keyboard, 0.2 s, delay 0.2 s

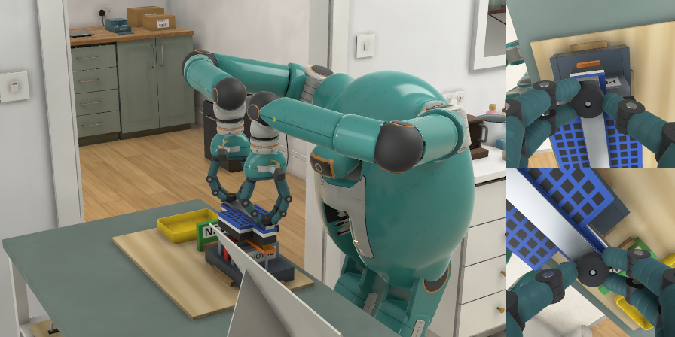R -52 624 1647, 0 100 0, -99 0 16, 19, tips 0 -19 145, 12 17 146, -12 17 146. L 24 624 1512, 1 100 1, -94 1 -33, 17, tips 0 18 145, 12 -16 147, -12 -17 147. Base. Camera 797, 0 32 95, 100 0 0

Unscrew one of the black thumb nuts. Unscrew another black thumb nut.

R> a1 f1 q25 x15 L> d1 r1 q24 x15
